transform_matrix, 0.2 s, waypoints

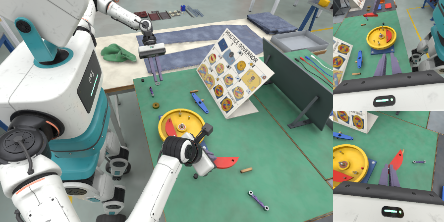R 536 -157 123, 55 28 -79, 44 -90 -1, 5. L 350 252 158, 19 -74 -65, -97 -25 0, 16. Base. Camera 359 -446 735, 3 65 -76, 100 -5 0
right matrix: 0.713 0.440 0.546 0.536 0.343 -0.898 0.276 -0.157 0.612 -0.010 -0.791 0.123; gripper: 0.005
left matrix: 0.168 -0.967 0.191 0.350 -0.624 -0.254 -0.739 0.252 0.763 0.005 -0.646 0.158; gripper: 0.016
base: 0.000 0.000 0.000

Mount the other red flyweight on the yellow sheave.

right matrix: 0.645 0.575 0.503 0.532 0.449 -0.818 0.360 -0.136 0.618 -0.006 -0.786 0.129; gripper: 0.000
